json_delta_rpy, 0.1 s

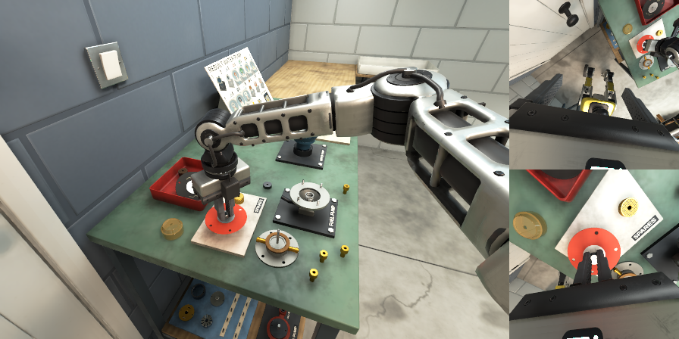R 493 -138 61, 0 -1 -100, 19 -98 1, 12. L 381 136 457, 0 0 -100, 0 -100 0, 110. Base. Head -25 36. Camera 120 -37 460, 73 -34 -59, -42 -91 0

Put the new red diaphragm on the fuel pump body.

{"right": {"position": {"x": -0.1, "y": -0.3, "z": 11.9}, "grip": 0.06}}
